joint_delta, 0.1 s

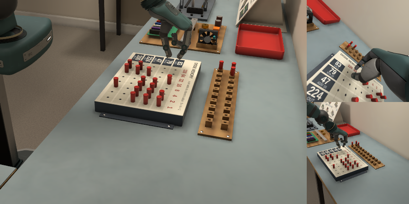R joints 8 13 118 13 0, 573 -59 80, -1 0 -100, 99 -14 -1, 5, tips 14 33 124, 16 60 125, 7 45 67. Torso joints 485. Camera 631 -936 447, -11 86 -51, 99 15 4

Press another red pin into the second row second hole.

R482581386529502499t500500500i500500500m499499505
